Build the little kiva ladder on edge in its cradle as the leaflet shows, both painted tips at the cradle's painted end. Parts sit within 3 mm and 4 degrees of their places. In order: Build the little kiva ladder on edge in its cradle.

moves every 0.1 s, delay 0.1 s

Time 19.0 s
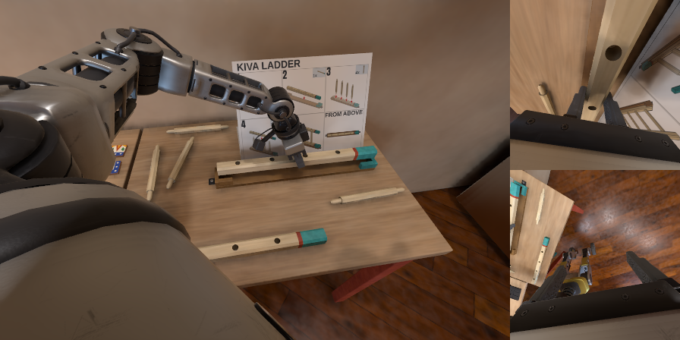C550 R608503248500600500577500437110e591471182 L532621364537593505485500599032e449539344 E540550

L500513500
L500509500500500500500
L499504500
L499501500
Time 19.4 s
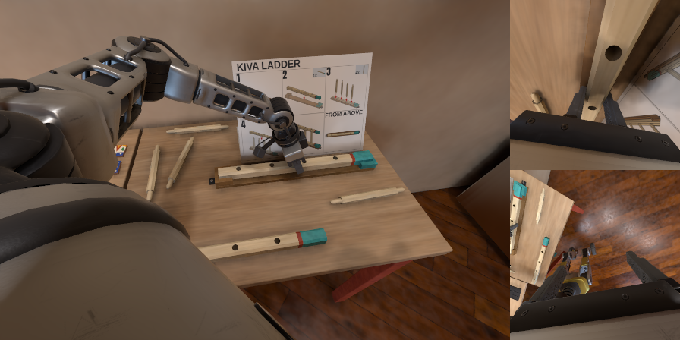C550 R608503248500600500577500437110e591471182 L532626364537593506484500599032e450541344 E540550

hold
L500500500
L500500500500500500528
hold
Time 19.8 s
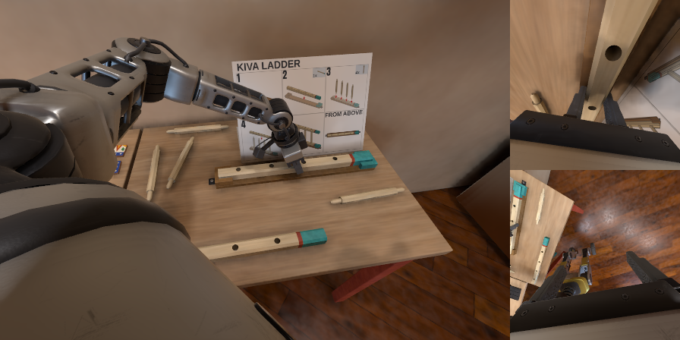C550 R608503248500600500577500437110e591471182 L532626364537593506484500599049e450541344 E540550

hold
hold
L500499500
L497492499
L493483499
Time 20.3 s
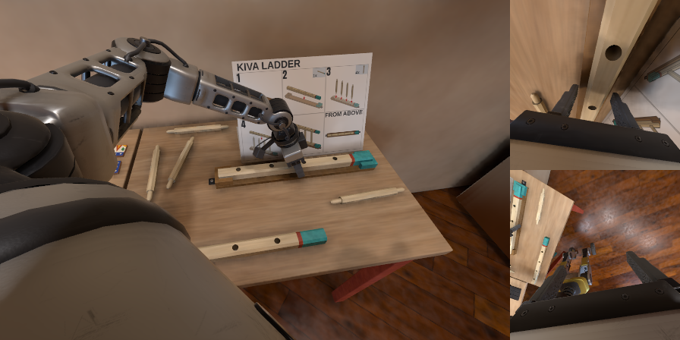C550 R608503248500600500577500437110e591471182 L531625364537593506484500599060e449540344 E540550

L487475499
L481472500499498500484
L467479502496491500500
L453488504494483500500
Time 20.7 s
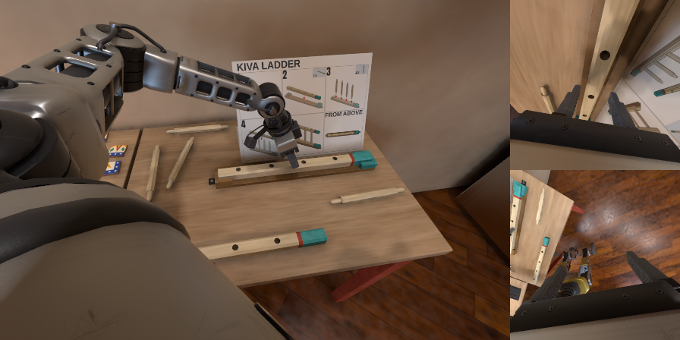C550 R608503248500600500577500437110e591471182 L525615364537593506481501598044e442536343 E540550

L444495507493478501500
L441498508492475502500
L439501508493474502500
L438501509495474502500
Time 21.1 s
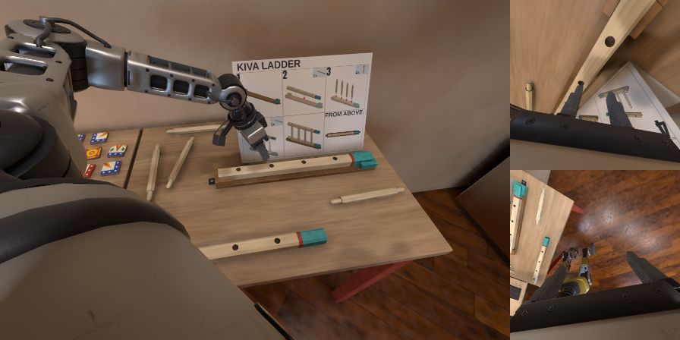C550 R608503248500600500577500437110e591471182 L497613367532594509444511582044e419532334 E540550

L438501510496474503500
L439500511498473504500
L439500510500473504500
L438501509502474504500
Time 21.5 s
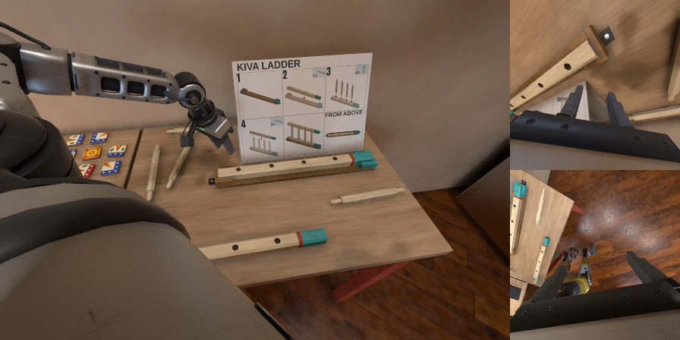C550 R608503248500600500577500437110e591471182 L469613371522596518416510553044e405529322 E540550

L437501509504474505500
Re500500500 L440502508506475504500e479496473
L450505506507480503500
L463507504506486502500
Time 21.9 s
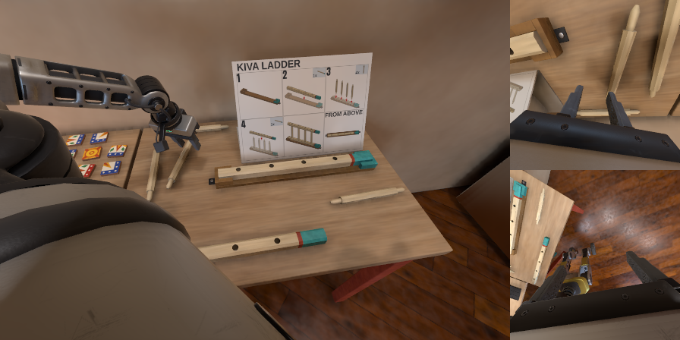C550 R608503248500600500577500437110e591471182 L444614374508595531402502520044e396527311 E540550

L478510502503493502500
L492510501
L499506500
L500502500
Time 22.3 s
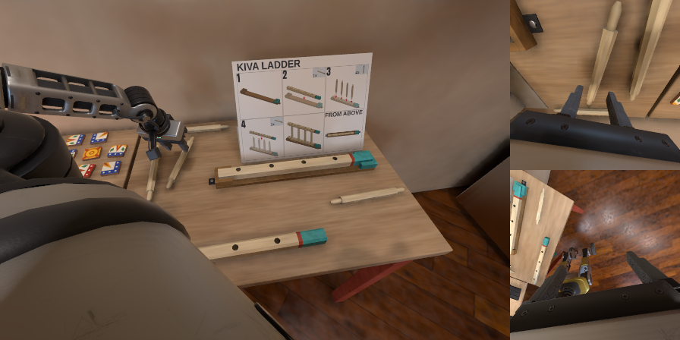C550 R608503248500600500577500437110e591471182 L438617374505594534401500514044e395526310 E540550

hold
hold
L500507500
L501516500
L501523500
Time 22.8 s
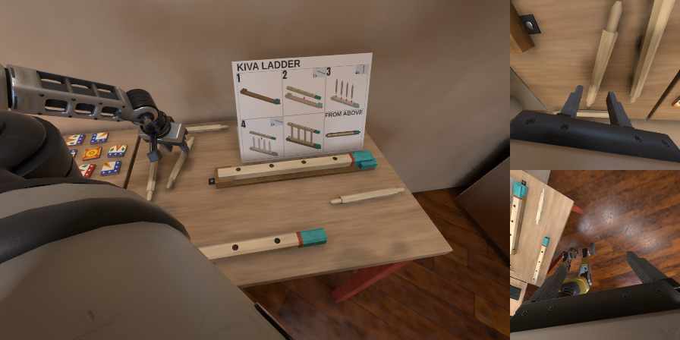C550 R608503248500600500577500437110e591471182 L438621374505594534401500514044e397527312 E540550

L500525500
L500519500
L500512500500500500460
L500505500500500500460
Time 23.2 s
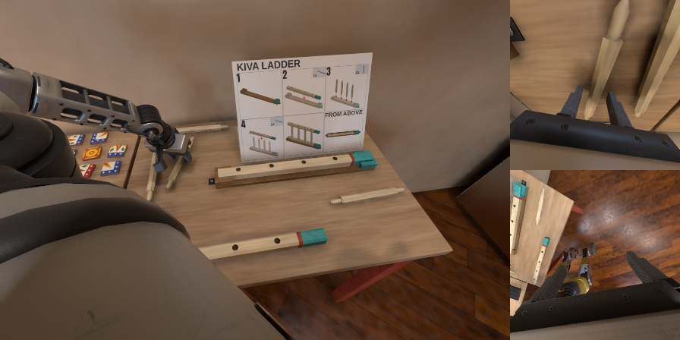C550 R608503248500600500577500437110e591471182 L438629374505594534401500514044e399528316 E540550

L499501500500500500461
L500500500
L500499500
L500491500
L501482500499499500500
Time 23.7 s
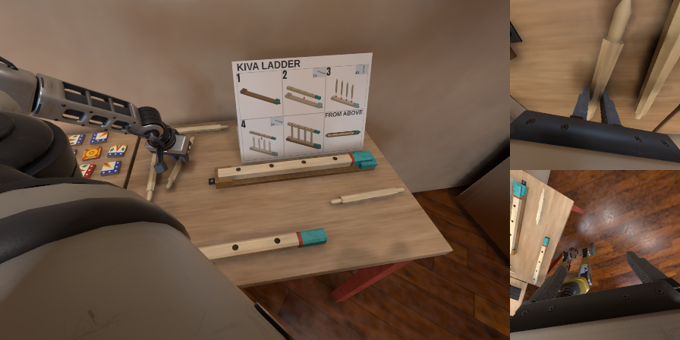C550 R608503248500600500577500437110e591471182 L438629374505594534401500514020e399528316 E540550

L506475497493496498500
L513471494486493495500
L520471490477488491500
L527472487470483488500
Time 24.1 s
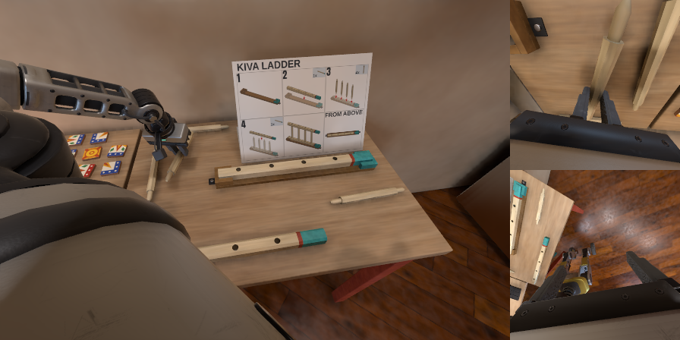C550 R608503248500600500577500437110e591471182 L441620373507597524400505508020e398527314 E540550

L533471486467479487500
L535470486467477487500
L536469486468477487500
L536469486468477487500
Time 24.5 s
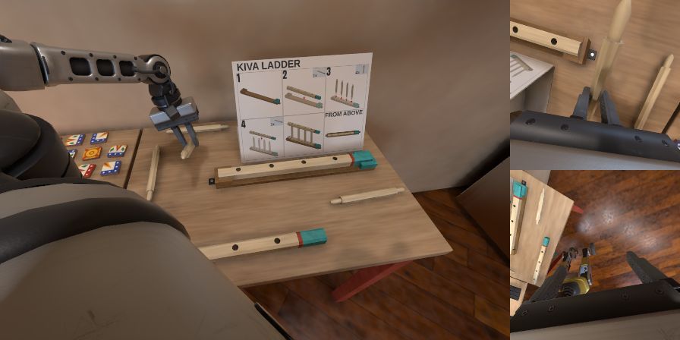C550 R608503248500600500577500437110e591471182 L454607367525595483406519472020e403528320 E540550

L538470486468478487500
L539472486468479486500
L541474486468482484500
L540477486469485483500
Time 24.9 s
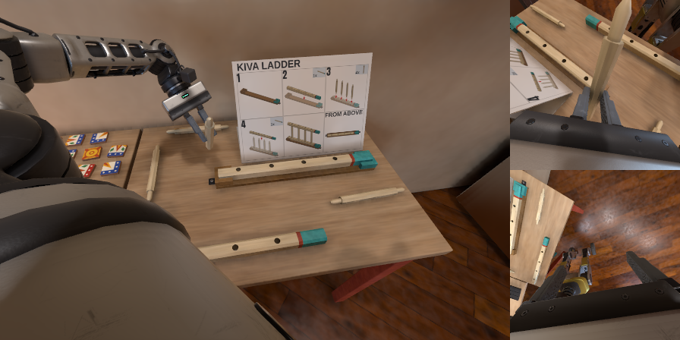C550 R608503248500600500577500437110e591471182 L471594361553572455426514434020e409530326 E540550

L534485488475489484500e512505510
L527494491482492487500
L516502495490496493500
L505508498
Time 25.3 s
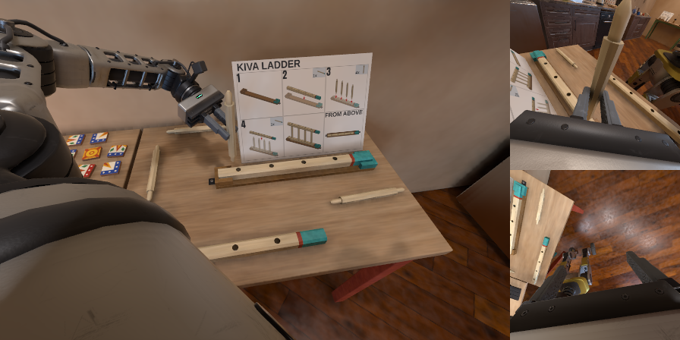C550 R608503248500600500577500437110e591471182 L486587357575538446441501419020e414532331 E540550

L500505500500500499500
hold
L500500500500500500500
hold
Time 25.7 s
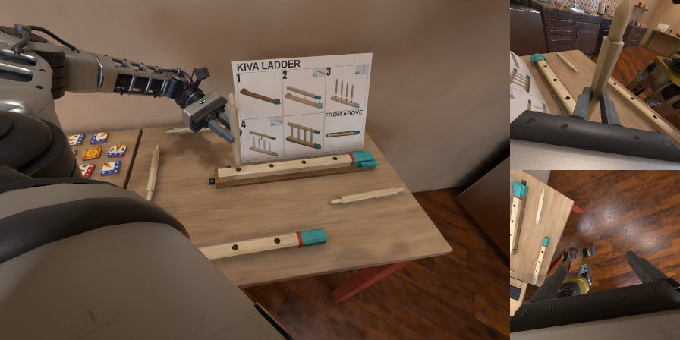C550 R608503248500600500577500437110e591471182 L487589356576534445441500419020e416533332 E540550

L500501500
L500506499
L500511499
L500514500500500501500
L500515500
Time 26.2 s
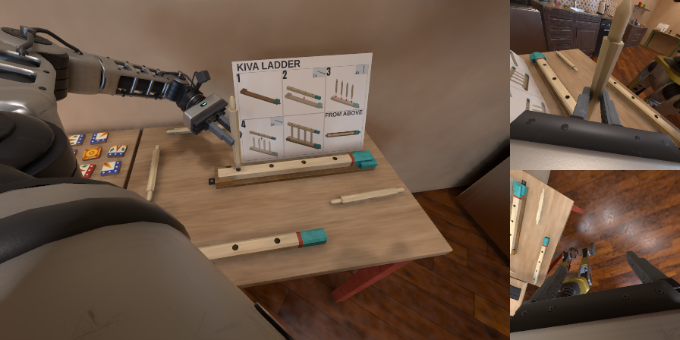C550 R608503248500600500577500437110e591471182 L487592356576534445441500419020e417535332 E540550

L500516500
L500516500
L500513500
L500509500
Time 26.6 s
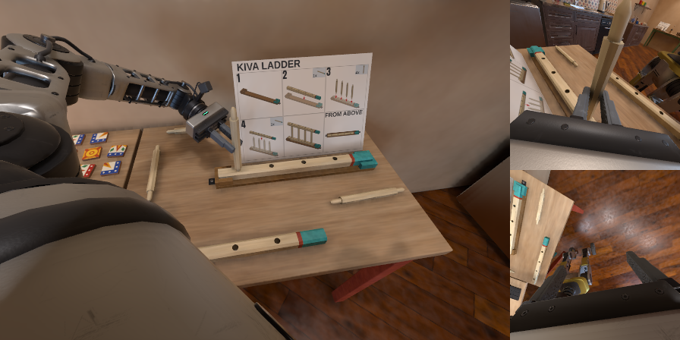C550 R608503248500600500577500437110e591471182 L487599356576535445441500419020e420538334 E540550

L500505500
hold
hold
L500501500
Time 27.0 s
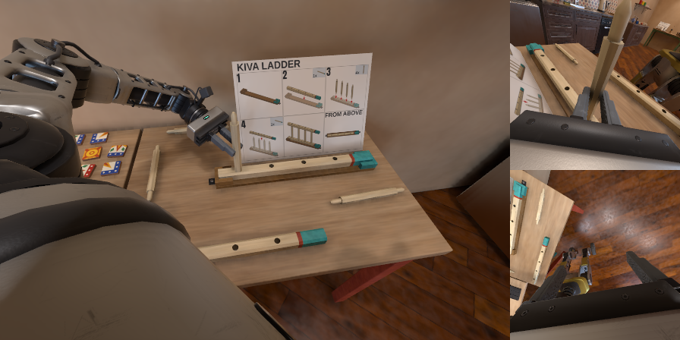C550 R608503248500600500577500437110e591471182 L487601356576535445441500419020e421538334 E540550

L500501500500500500524
hold
hold
hold
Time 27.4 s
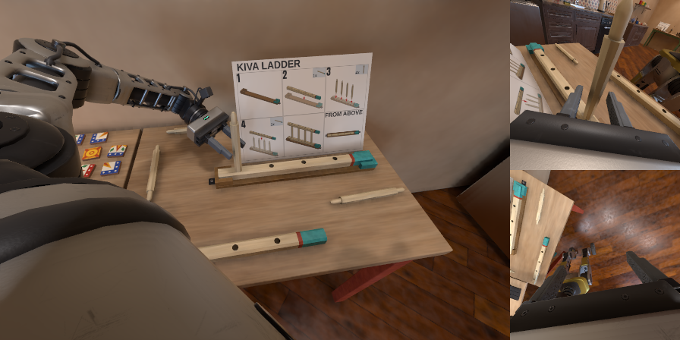C550 R608503248500600500577500437110e591471182 L487601356576535445441499419044e421538334 E540550

L499499501
L494497505
L487494510
L479491514501500500500
L471491516502502501500
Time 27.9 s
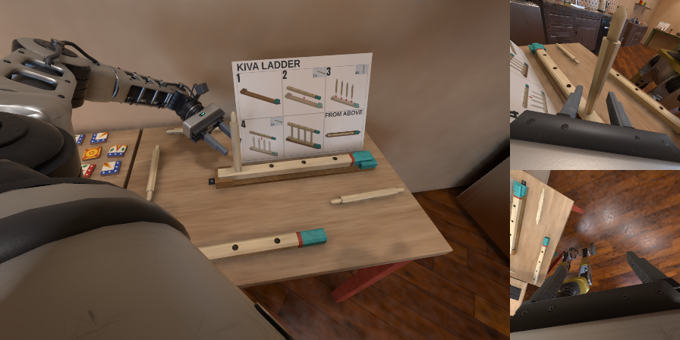C550 R608503248500600500577500437110e591471182 L481599360576535445441500419044e420538334 E540550

L460497509507507504500
L452506500512512508500
L444512495516515510500
L441516494517518511500
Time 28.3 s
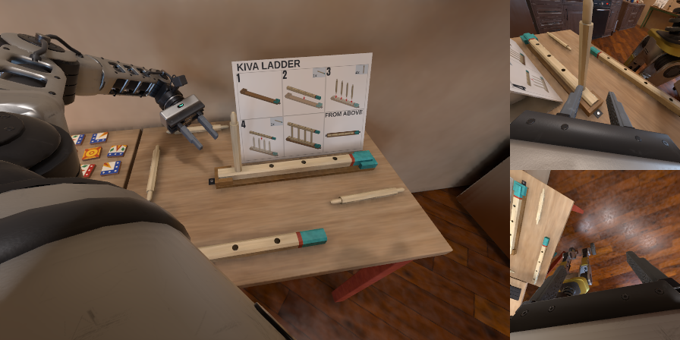C550 R608503248500600500577500437110e591471182 L464599361565548442431505427044e418536333 E540550

L439518494516521511500
L440519496515522511500
L440519497514523511500
L443518497513524510500
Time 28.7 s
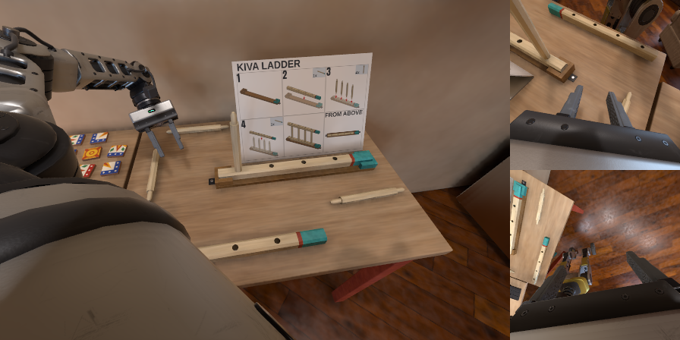C550 R608503248500600500577500437110e591471182 L438607359537571440412506453044e412533329 E540550

L455519498510521508500
L469519498507516506500
L484516499504509504500
L494512500
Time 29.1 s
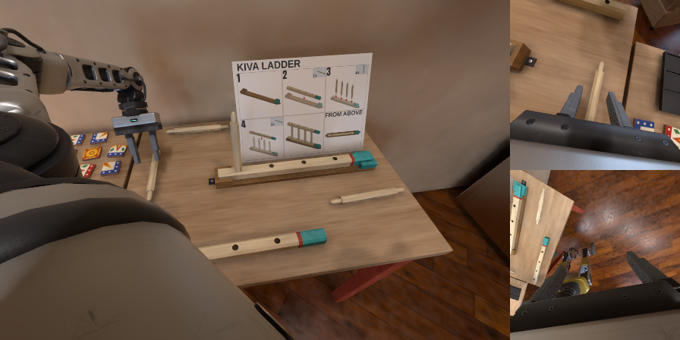C550 R608503248500600500577500437110e591471182 L420615357512581443402501480044e410533327 E540550

L499507500
hold
L501500500
hold
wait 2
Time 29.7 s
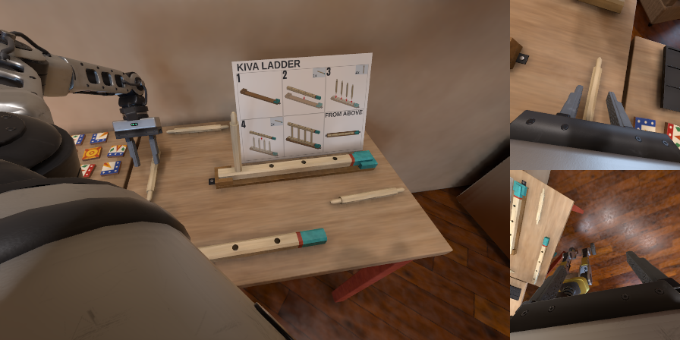C550 R608503248500600500577500437110e591471182 L419617357511582444402500481044e411533328 E540550

L500507500
L500515500e509504507
L500523500
L501525500
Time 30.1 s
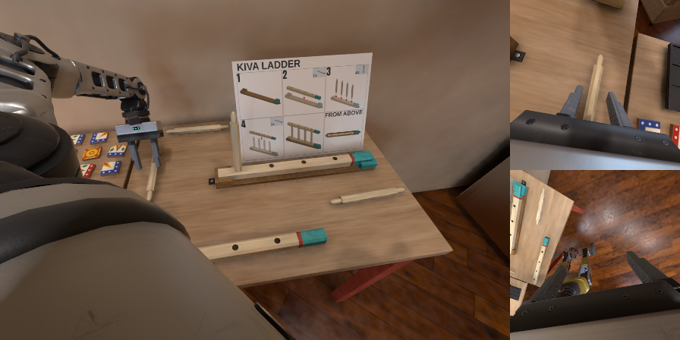C550 R608503248500600500577500437110e591471182 L420621357511582444402500481044e413534329 E540550

L500520499
L500512500500501500460
L500505500500501500460
L500501500500500500473
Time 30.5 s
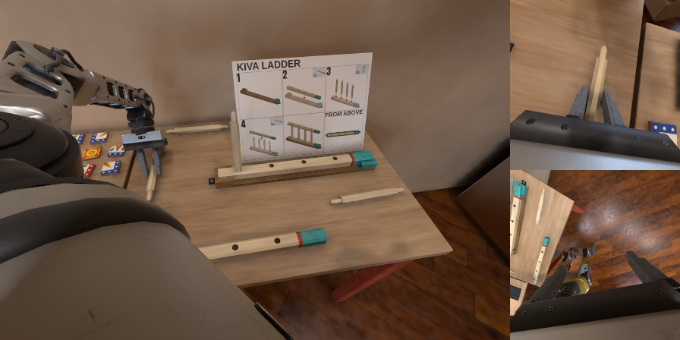C550 R608503248500600500577500437110e591471182 L420629357511582443402500482020e418539332 E540550

hold
L500499500
L500491500
L501479500
L505464499499499500500
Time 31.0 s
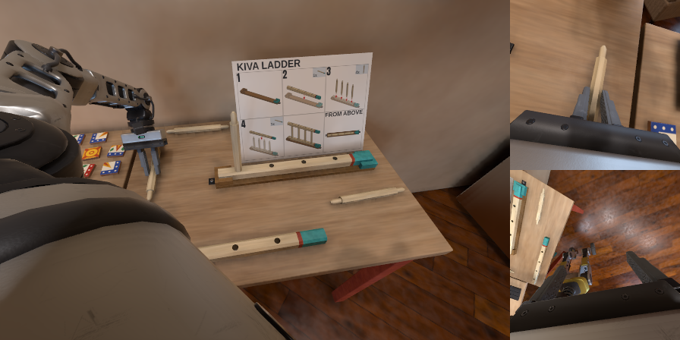C550 R608503248500600500577500437110e591471182 L420626357511582443402500482020e415536330 E540550

L513452498498498499500
L526447496496497498500
L538448494495495498500
L547452494495494498500
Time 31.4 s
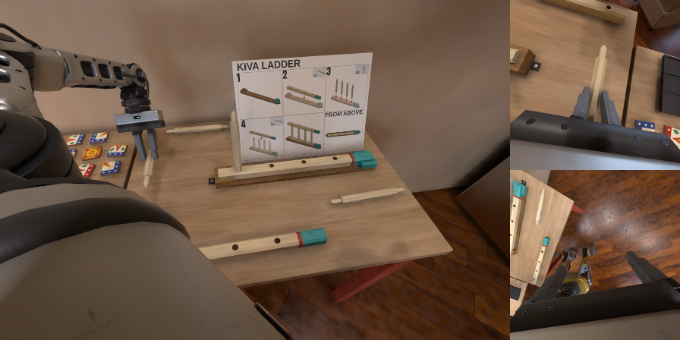C550 R608503248500600500577500437110e591471182 L426608357513580442402501479020e408530326 E540550

L551455494496494499500
L553457496499495500500
L552458498503496500500
L551458500507497502500
